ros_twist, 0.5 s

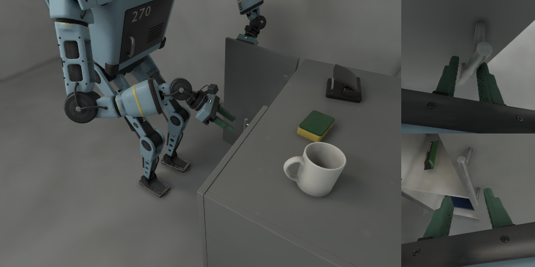R 511 -113 729, 74 30 -60, 36 -93 -1, 45. L 260 448 685, -17 -72 -68, -97 23 0, 27. Camera 804 -714 1275, -43 61 -66, 84 54 -4

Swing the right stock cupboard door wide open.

right_twist: {linear: {x: 0.001, y: 0.003, z: -0.002}, angular: {x: -0.01, y: -0.01, z: 0.00}}
right_gripper: {position: 0.045}
left_twist: {linear: {x: 0.005, y: 0.013, z: 0.009}, angular: {x: 0.00, y: 0.00, z: -0.01}}
left_gripper: {position: 0.030}
